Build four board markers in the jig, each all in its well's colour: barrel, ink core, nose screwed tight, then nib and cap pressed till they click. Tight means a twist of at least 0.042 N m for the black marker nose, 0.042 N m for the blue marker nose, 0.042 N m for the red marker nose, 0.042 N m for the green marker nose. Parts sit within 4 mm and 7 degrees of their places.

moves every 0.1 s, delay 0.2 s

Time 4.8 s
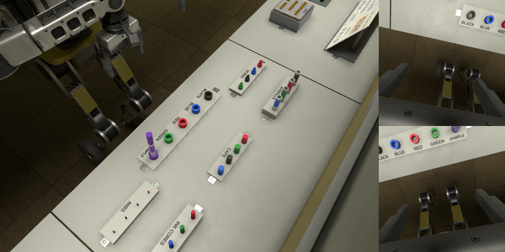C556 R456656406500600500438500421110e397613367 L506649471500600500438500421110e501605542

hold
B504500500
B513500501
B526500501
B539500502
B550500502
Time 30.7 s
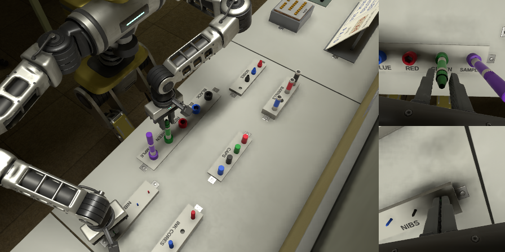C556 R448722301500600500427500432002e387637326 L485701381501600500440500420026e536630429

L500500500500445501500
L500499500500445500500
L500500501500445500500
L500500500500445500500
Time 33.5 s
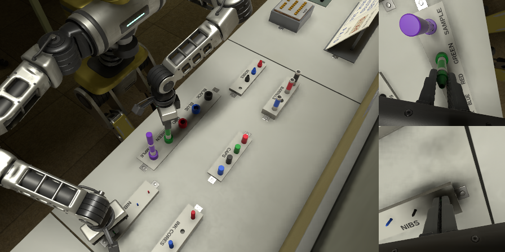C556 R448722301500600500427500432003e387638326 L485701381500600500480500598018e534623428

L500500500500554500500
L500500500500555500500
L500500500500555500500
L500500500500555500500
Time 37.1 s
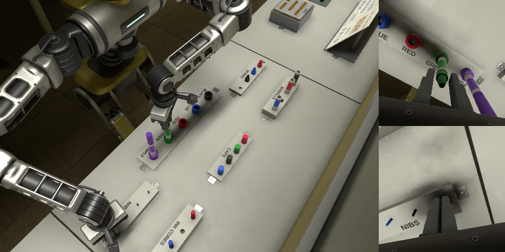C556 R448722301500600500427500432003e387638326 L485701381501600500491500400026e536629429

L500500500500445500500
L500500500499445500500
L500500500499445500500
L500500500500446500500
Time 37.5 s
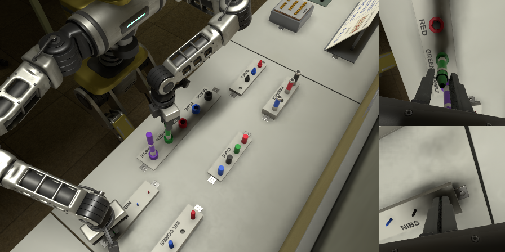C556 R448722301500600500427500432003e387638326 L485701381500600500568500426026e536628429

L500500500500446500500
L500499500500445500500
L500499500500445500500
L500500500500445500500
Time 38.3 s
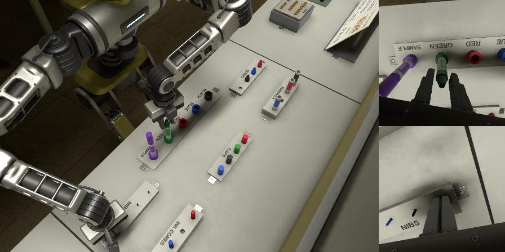C556 R448722301500600500427500432003e387638326 L485701381500600500567500574026e535625429

L500500500500445500500
L500500500500447500500
L500500500500453500500
L500500500500463500500
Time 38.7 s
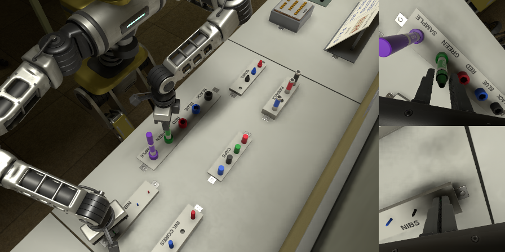C556 R448722301500600500427500432003e387638326 L485701381500600500492500600026e534623429

L500500500500479500500
L500500500500493500500
hold
hold
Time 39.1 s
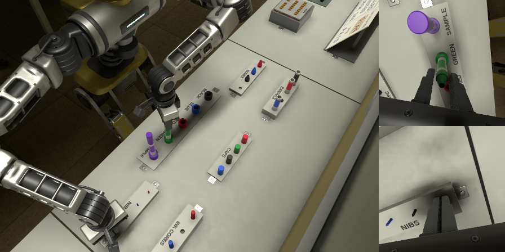C556 R448722301500600500427500432003e387638326 L485701381500600500458500591026e534622428

L500500500500513500489
L500500500500527500500
L500500500500541500500
L500500500500550500500
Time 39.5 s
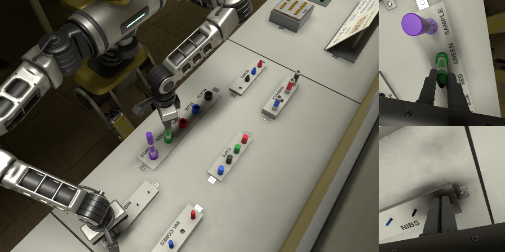C556 R448722301500600500427500432003e387638326 L485701381500600500476500597018e534623429

L500500500500554500500
L500500500500555500500
L500500500500555500500e501502500
L500500500500555500500
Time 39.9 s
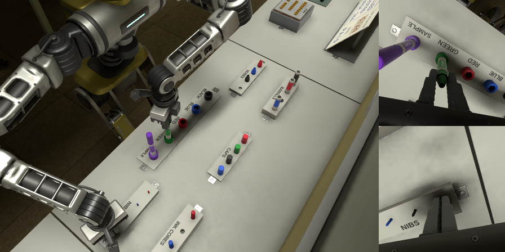C556 R448722301500600500427500432003e387638326 L485701381500600500552500585018e535625429

L500501500500555500500
L500501500500554500500
L500500500500554500500
L500500500500555500500
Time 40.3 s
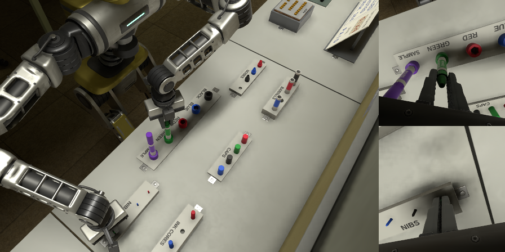C556 R448722301500600500427500432003e387638326 L485701381500600500598500519018e536627429

L500500500500555500500
L500500500500555500500
L500500500500555500500
L500500500500555500500
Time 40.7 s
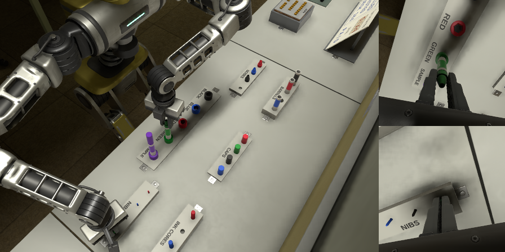C556 R448722301500600500427500432003e387638326 L485701381500600500580500440018e536628429

L500500500500555500500
L500500500500555500500
L500500500500555500500
L500500500500555500500
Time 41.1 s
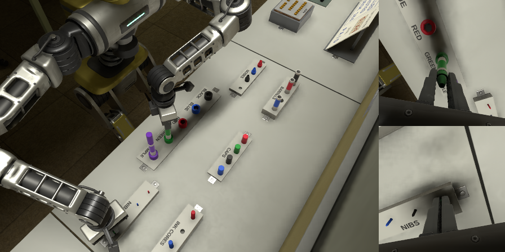C556 R448722301500600500427500432003e387638326 L485701381500600500510500401018e536630429

L500500500500555500500
L500500500500555500500
L500500500500555500500
L500500500500555500500
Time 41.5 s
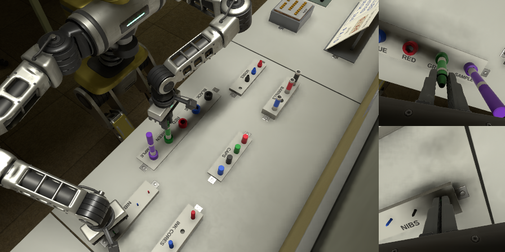C556 R448722301500600500427500432003e387638326 L485701381500600500433500426018e537631429

L500500500500555500500
L500500500500553500500
L499500500500545500500
L499500500500532500510
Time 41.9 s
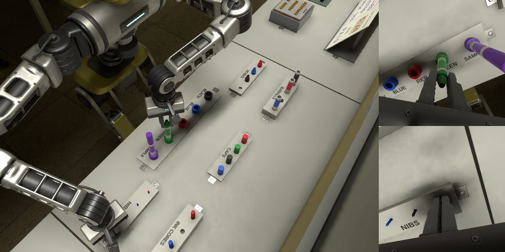C556 R448722301500600500427500432003e387638326 L485701381500600500400500498018e537632429

L500500500500506500508e500496500
L500500500500480500500
L500500500500460500500
L500501500500450500500
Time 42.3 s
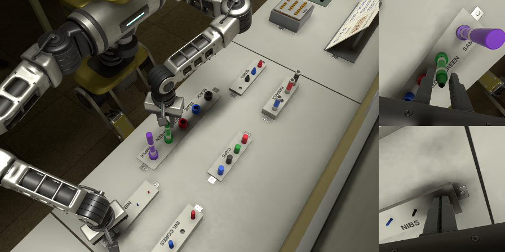C556 R448721301500600500427500432003e387637326 L485701381500600500401500510026e537631429

L500500500500446500500
L500500500500445500500
L500500500500445500500
L500500500500445500500
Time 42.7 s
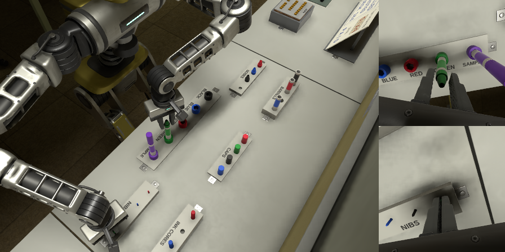C556 R448722301500600500427500432003e387637326 L485701381500600500423500437026e536631429

L500499500500445500500e498495499
L500499500500445500500
L500500500500445500500
L500500500500445500500
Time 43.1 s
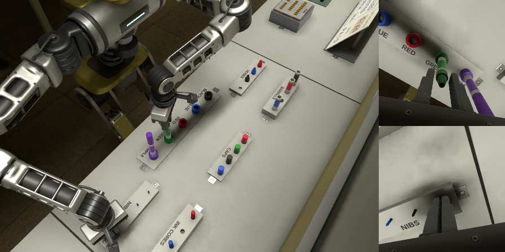C556 R448722301500600500427500432003e387638326 L485701381500600500495500400026e536629429

L500500500500445500500
L500500500500445500500
L500500500500445500500
L500500500500445500500
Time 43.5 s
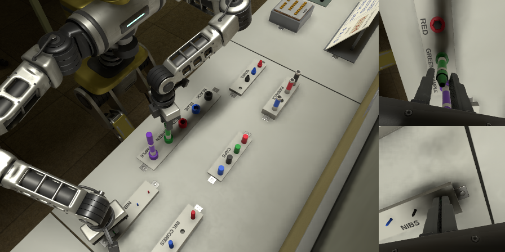C556 R448722301500600500427500432003e387638326 L485701381500600500570500429026e536628429

L500500500500445500500
L500500500500445500500
L500500500500446500500
L500500500500446500500
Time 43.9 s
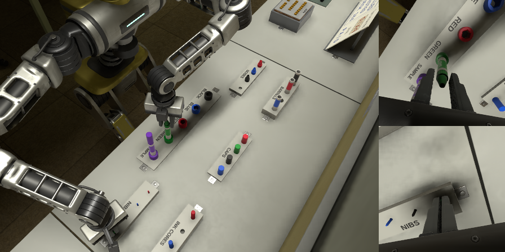C556 R448722301500600500427500432003e387638326 L485701381500600501600500504026e536628429

L500500500500445500500
L500500500500445500500e498493499
L500500500500445499500
L500500500500445499500
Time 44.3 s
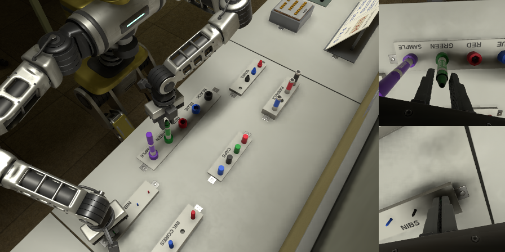C556 R448722301500600500427500432003e387638326 L485701381499600500565500576026e535626429

L500500500500445500500
L500500500500447500500
L500500500500455500500
L500500500500466500500
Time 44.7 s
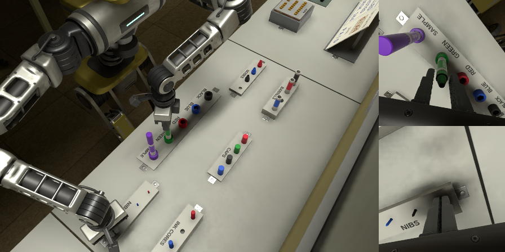C556 R448722301500600500427500432003e387638326 L485701381500600500488500599026e534623428

L500500500500481500500
hold
hold
L500499500500511500488
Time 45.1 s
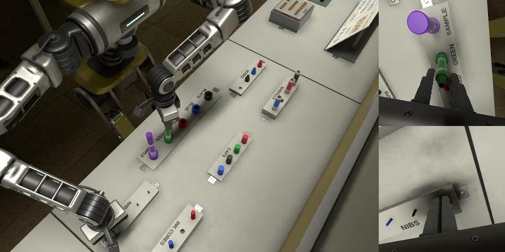C556 R448722301500600500427500432003e387638326 L485701381500600500457500590026e534623428

L500499500500524500500
L500500500500538500500
L500501500500548500500
L500501500500553500500
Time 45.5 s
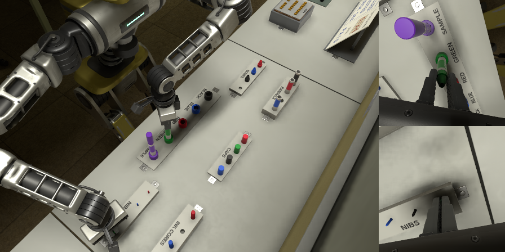C556 R448722301500600500427500432003e387638326 L485701381500600500490500599018e535624428

L500500500500555500500
L500500500500555500500
L500500500500554500500
L500500500500554500500
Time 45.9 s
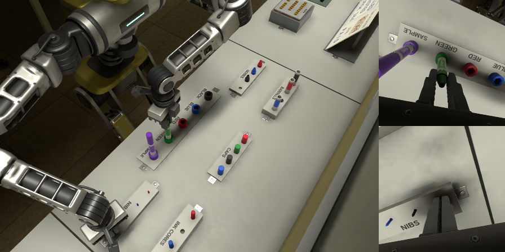C556 R448722301500600500427500432003e387638326 L485701381500600500565500576018e535626429

L500500500500554500500
L500501500500555500500
L500501500500555500500
L500500500500554500500
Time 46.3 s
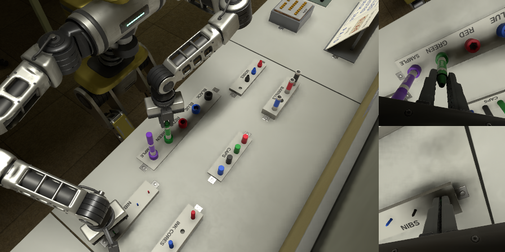C556 R448722301500600500427500432003e387638326 L485701381500600500600500504018e536627429

L500500500500554500500
L500500500500555500500
L500501500500555500500
L500501500500554500500
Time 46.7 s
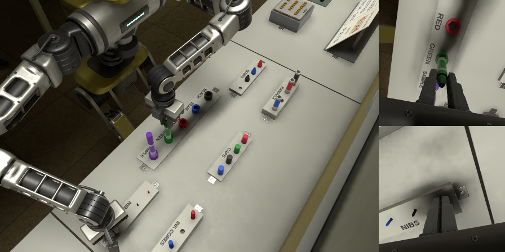C556 R448722301500600500427500432003e387638326 L485701381500600500571500429018e536629429

L500500500500554500500
L500500500501555500500
L500500500500555500500
L499500500500554500500
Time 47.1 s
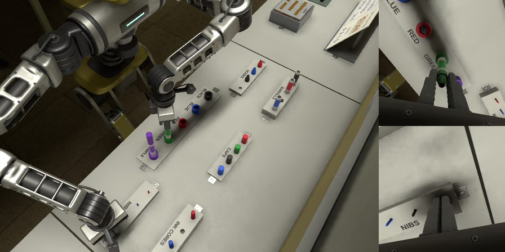C556 R448722301500600500427500432003e387638326 L485701381500600500496500400018e536630429

L500500500500555500500
L500501500500556500500
L500501500500556500500
L500501500500556500500
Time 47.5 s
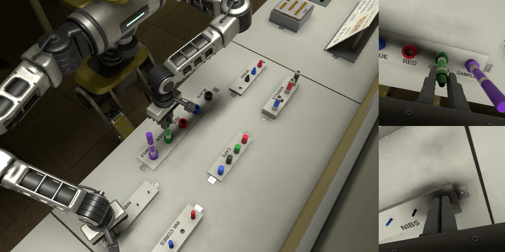C556 R448722301500600500427500432003e387638326 L485701381500600500425500434019e537631429

L500500500500554500500
L500500500500543500500
L500500500500531499512
L500500500500518499500
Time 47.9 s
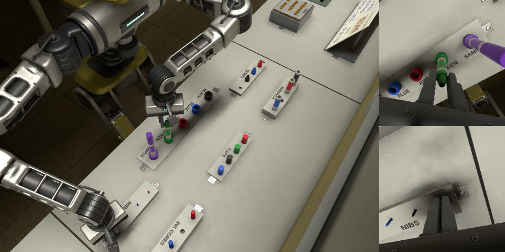C556 R448722301500600500427500432003e387638326 L485701381500600500400500502019e537632429

hold
hold
R500499500 L500499500
R500496500 L500495500
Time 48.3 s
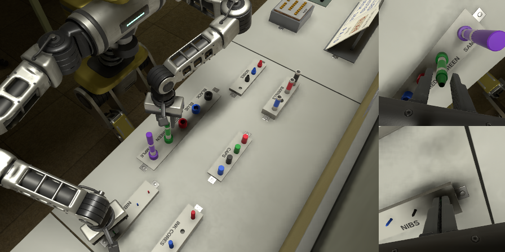C556 R448722301500600500427500432003e387638326 L485701381500600500402500518031e537632429

R500492500 L500488500
R500487500 L500480500
R501483501 L501476501
R504480508 L509481504500497500500
